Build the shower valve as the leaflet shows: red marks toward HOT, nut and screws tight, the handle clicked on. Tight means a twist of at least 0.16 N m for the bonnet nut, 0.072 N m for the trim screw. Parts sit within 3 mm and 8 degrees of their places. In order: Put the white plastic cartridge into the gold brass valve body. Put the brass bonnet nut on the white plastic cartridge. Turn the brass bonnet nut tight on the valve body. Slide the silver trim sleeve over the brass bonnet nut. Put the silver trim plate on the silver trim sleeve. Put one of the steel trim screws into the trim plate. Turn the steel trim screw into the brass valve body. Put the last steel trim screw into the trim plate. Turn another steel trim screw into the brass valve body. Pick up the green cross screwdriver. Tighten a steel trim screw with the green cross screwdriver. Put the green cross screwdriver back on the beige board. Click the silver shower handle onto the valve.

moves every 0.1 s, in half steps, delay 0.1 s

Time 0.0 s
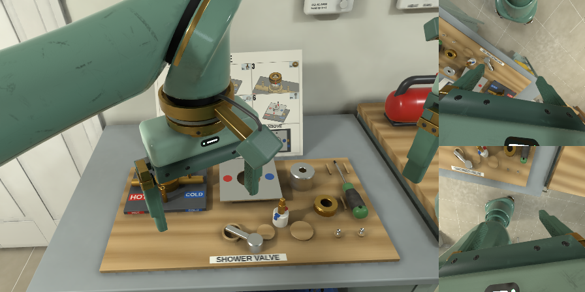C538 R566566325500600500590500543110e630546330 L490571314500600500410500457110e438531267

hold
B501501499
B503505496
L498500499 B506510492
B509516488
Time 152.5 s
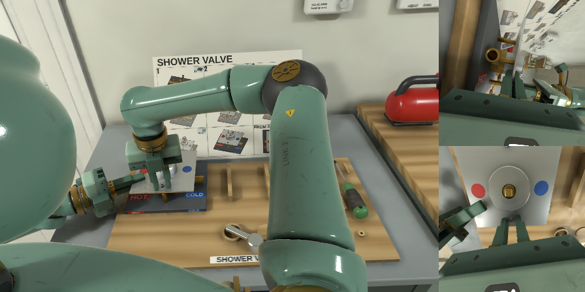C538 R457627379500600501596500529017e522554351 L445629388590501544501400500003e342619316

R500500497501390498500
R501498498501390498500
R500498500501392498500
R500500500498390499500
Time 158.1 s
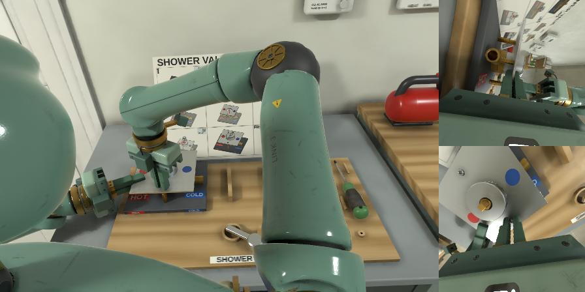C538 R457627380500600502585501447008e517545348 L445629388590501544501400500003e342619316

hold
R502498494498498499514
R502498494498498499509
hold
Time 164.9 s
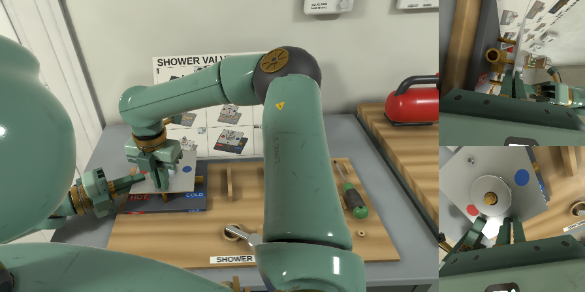C538 R457627379500600501592500461008e519547349 L445629388590501544501400500003e342620316

R502500497502528501500
R504500498500506500500
hold
R504500498498500499515
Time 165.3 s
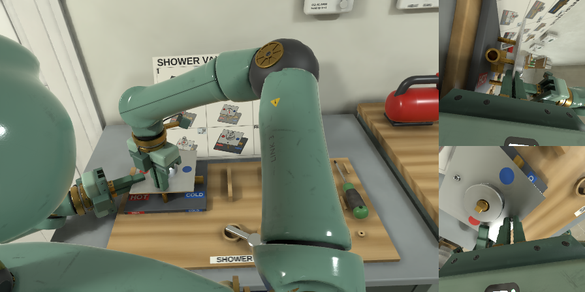C538 R457627379499600502582502442007e517544348 L445629388590500544501400500003e342620316

hold
R501498498
hold
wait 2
R505474496
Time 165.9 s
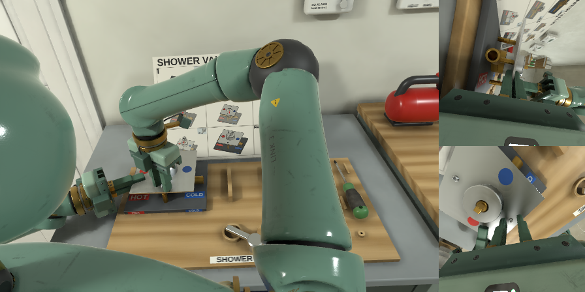C538 R457627379500600501582501442022e517544348 L445629388590501544501400500003e342620316

R514450495500494500500
R534450491495472504500
R554470485489448504526
R566488482486436505500
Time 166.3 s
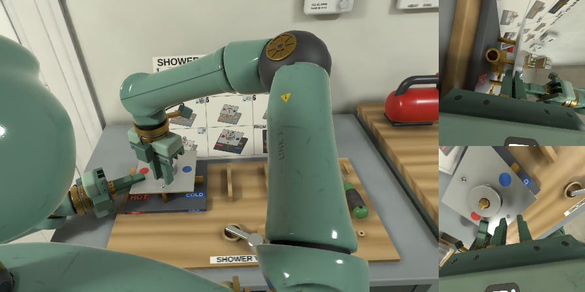C538 R460619378499600500586501449022e522541346 L445629388590500544501400500003e342620316

R570496480485432504500
R570502480483432502500
R573506480483432500500
R573508480484432498500
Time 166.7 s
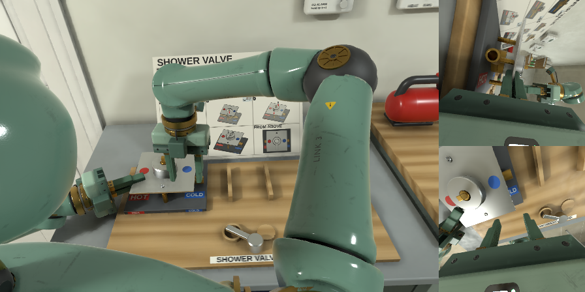C538 R474618375498599489600501494048e537547346 L445629388590501544501400500003e342620316

R575508481485434496500
R575508481485434494500
R576508482484432491500
R578508484486432489500
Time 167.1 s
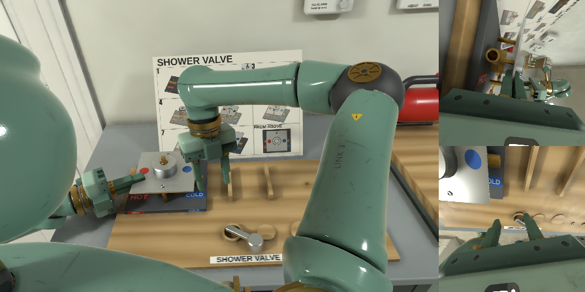C538 R490620371508598481591501540048e546552344 L445629388590501544501400500003e342620316

R578508484487432490500
R576506485488432489500
R577506488491432486500
R577506488492432484500
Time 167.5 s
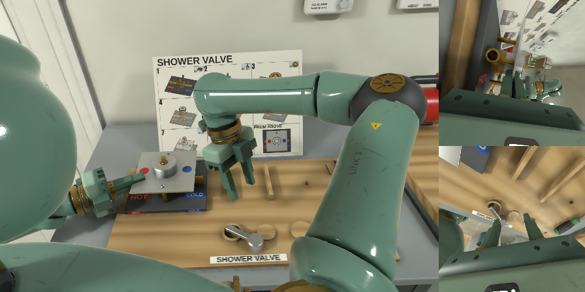C538 R506621368524595480562501579048e553556341 L445629388590501544501400500003e342620316

R576506490494432485500
R577506491495432484500
R574506491498432483500e555532464
R573506493499432484500
